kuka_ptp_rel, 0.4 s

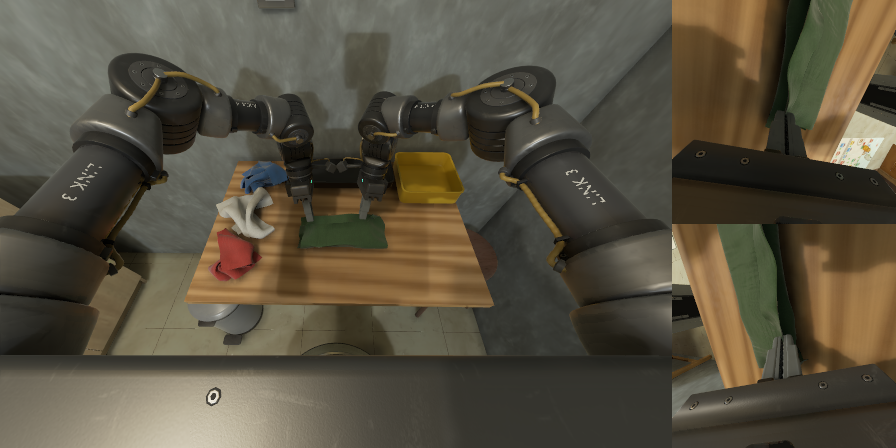R joints 94 3 -121 63 -67 40 57, 538 -80 56, -38 15 -92, 93 11 -36, 2. L joints 96 3 -125 68 -61 42 71, 528 77 58, -38 -13 -92, -92 -3 39, 2. Torso joints 714. Base. Head 0 55. Camera 122 0 599, 57 0 -82, 0 -100 0

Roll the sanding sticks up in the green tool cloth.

R: PTP_REL {A1 -2.15, A2 -6.38, A3 -8.90, A4 -13.35, A5 0.15, A6 11.43, A7 -6.53}
R: GRIP(3.2)
L: PTP_REL {A1 -2.32, A2 -5.42, A3 -6.66, A4 -11.54, A5 -0.32, A6 9.10, A7 -5.32}
L: GRIP(3.0)
